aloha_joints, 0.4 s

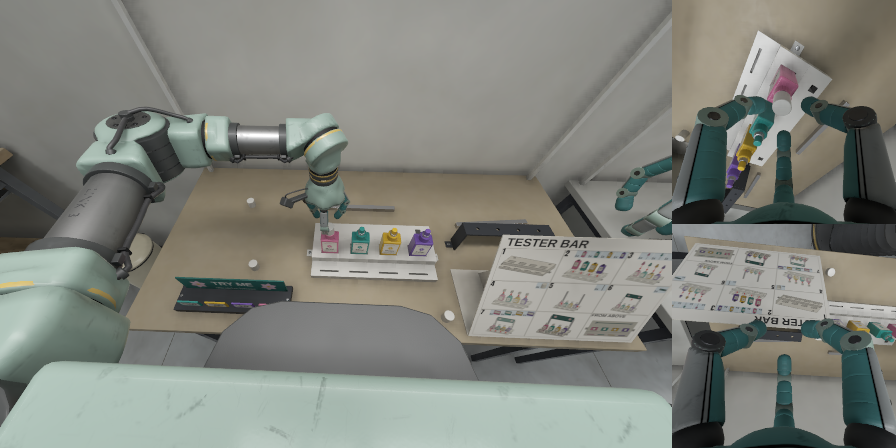R joints 115 83 -88 115 -136 149 88, 334 -460 1219, -1 0 -100, 42 91 -1, 44, tips 0 -30 147, 26 15 146, -26 16 147. L joints 85 20 -94 101 -128 102 110, 468 41 1013, 1 0 -100, 50 86 0, 44, tips 0 30 146, 26 -15 147, -26 -15 147. Torso joints 486. Base. Head 2 54. Camera 99 0 1511, 58 3 -81, 4 -100 0
[1.487, 0.349, -1.648, 1.769, -2.234, 1.782, 1.919, 0.31, 0.000, 0.030, 0.146, 0.026, -0.015, 0.147, -0.026, -0.015, 0.147, 2.011, 1.454, -1.540, 2.004, -2.382, 2.602, 1.543, 0.31, 0.000, -0.030, 0.147, 0.026, 0.015, 0.146, -0.026, 0.016, 0.147, 0.486, 0.000, 0.000, 0.000, 0.041, 0.949]

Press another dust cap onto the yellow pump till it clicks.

[1.518, 0.539, -1.648, 1.929, -2.217, 1.791, 1.883, 0.31, 0.000, 0.030, 0.147, 0.026, -0.015, 0.147, -0.026, -0.015, 0.147, 2.011, 1.453, -1.539, 2.005, -2.382, 2.603, 1.545, 0.31, 0.000, -0.030, 0.147, 0.026, 0.015, 0.146, -0.026, 0.015, 0.147, 0.486, 0.000, 0.000, 0.000, 0.041, 0.948]
